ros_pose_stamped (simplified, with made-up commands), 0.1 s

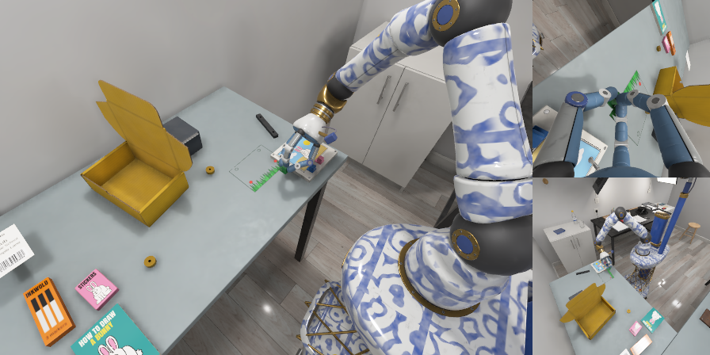R 471 -81 96, 15 78 -60, 91 12 39, 4, tips 0 -15 145, 1 0 139, -13 8 145. Base. Camera 257 358 651, 33 -53 -78, -84 -55 2
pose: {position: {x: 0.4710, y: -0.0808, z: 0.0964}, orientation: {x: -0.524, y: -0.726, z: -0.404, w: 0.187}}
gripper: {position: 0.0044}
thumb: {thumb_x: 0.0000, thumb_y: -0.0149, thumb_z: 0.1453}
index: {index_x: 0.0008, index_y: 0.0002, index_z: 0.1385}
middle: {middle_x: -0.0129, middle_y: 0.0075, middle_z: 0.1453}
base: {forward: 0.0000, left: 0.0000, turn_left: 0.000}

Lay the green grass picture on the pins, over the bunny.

pose: {position: {x: 0.4558, y: -0.1307, z: 0.1046}, orientation: {x: -0.511, y: -0.725, z: -0.419, w: 0.195}}
gripper: {position: 0.0000}
thumb: {thumb_x: 0.0000, thumb_y: 0.0021, thumb_z: 0.1363}
index: {index_x: -0.0032, index_y: -0.0018, index_z: 0.1355}
middle: {middle_x: 0.0045, middle_y: -0.0109, middle_z: 0.1303}
base: {forward: -0.0001, left: -0.0002, turn_left: 0.000}
